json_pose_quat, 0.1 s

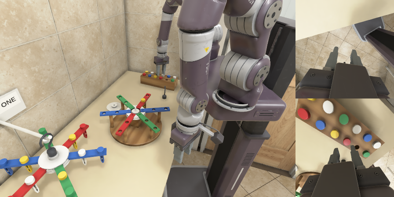R 250 -472 918, 0 2 -100, -93 -38 -1, 34. L 221 281 986, -1 -1 -100, -71 -70 1, 38. Base. Camera 337 657 1465, 0 -83 -56, -100 -1 1
{"right": {"position": [0.250, -0.472, 0.918], "rotation": [0.007, -0.830, 0.557, 0.005], "gripper": 0.034}, "left": {"position": [0.221, 0.281, 0.986], "rotation": [0.004, 0.923, -0.386, -0.002], "gripper": 0.038}, "base": [0.000, 0.000, 0.000]}

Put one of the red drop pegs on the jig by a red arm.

{"right": {"position": [0.246, -0.486, 0.916], "rotation": [0.001, -0.831, 0.557, 0.004]}}
